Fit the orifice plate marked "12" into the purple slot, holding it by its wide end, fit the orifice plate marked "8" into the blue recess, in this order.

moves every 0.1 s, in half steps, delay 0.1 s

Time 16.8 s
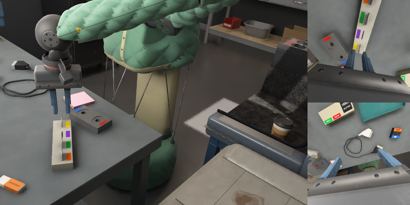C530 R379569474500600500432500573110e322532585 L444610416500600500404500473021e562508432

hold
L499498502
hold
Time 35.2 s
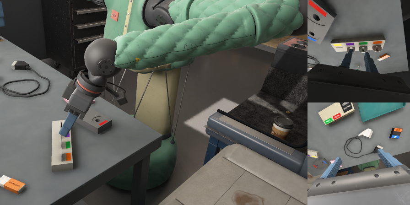C530 R379570474500600500432500573110e322532585 L452611397455589495499494400035e594532437

L508502494506468510500
L508502494504472509500
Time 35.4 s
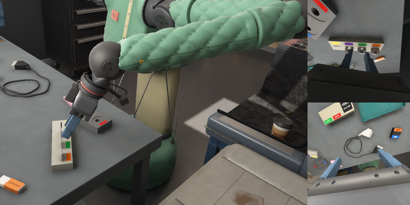C530 R379569474500600500432500573110e322532585 L453612396453588491512497401035e596534437

L507500496502478507500
L506500500503484505500
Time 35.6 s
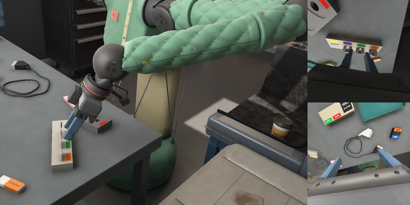C530 R379570474500600500432500573110e322532585 L453613395451586488521498402035e598537438

L504498501501490502500
hold
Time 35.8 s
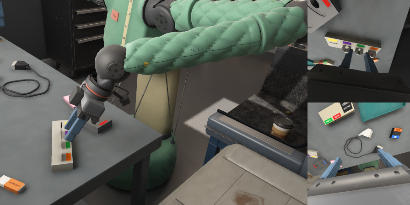C530 R379570474500600500432500573110e322532585 L454613395450586486527500404035e599538439

hold
L501498502500500500500
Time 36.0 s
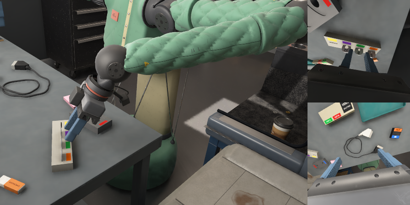C530 R379570474500600500432500573110e322532585 L454613395450586486528500404035e599538439

hold
hold
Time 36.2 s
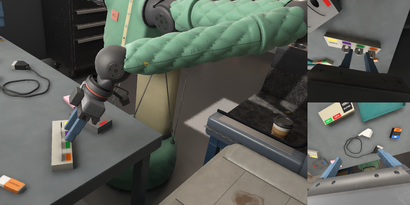C530 R379570474500600500432500573110e322532585 L454613395450586486528500404035e599538439

hold
L496508499
L491522495500498500500
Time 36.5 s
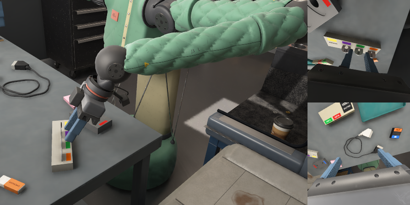C530 R379570474500600500432500573110e322532585 L454613395450586486528500404035e599538439

L488526497
L490520499
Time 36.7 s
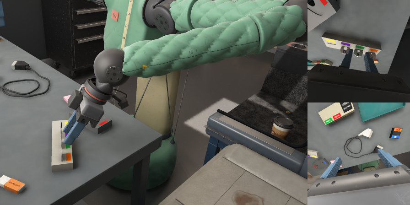C530 R379569474500600500432500573110e322532585 L453616394450586486528500404035e597536438

L493508502
L499500504
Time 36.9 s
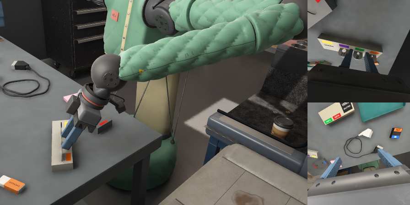C530 R379570474500600500432500573110e322532585 L451619393451586486528500404035e595535437

hold
L501496502500500500488
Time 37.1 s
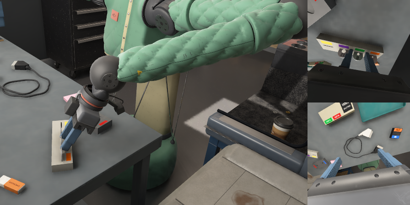C530 R379570474500600500432500573110e322532585 L451619393451586486528500404035e594534436

L501496502
hold
